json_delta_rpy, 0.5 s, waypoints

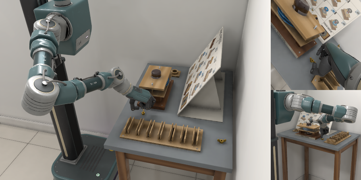R 432 -115 808, 5 3 -100, 91 41 6, 19, tips 17 23 106, 17 71 108, 6 43 75, -9 40 66, -21 39 60. Base. Camera 730 -985 1540, -29 77 -56, 95 32 -5

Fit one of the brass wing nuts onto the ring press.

{"arm": {"position": {"x": 0.9, "y": -0.1, "z": -5.3}, "rotation": {"roll": 0.0, "pitch": 0.0, "yaw": 0.8}, "grip": 0.15, "thumb": {"thumb_x": 0.5, "thumb_y": 4.0, "thumb_z": 0.0}, "index": {"index_x": 0.5, "index_y": -4.0, "index_z": 0.0}, "middle": {"middle_x": 0.0, "middle_y": 0.0, "middle_z": 0.1}, "ring": {"ring_x": 0.0, "ring_y": 0.0, "ring_z": 0.1}, "little": {"little_x": 0.1, "little_y": 0.1, "little_z": 0.0}}, "base": {"forward": 0.0, "left": -0.1, "turn_left": 0.0}}
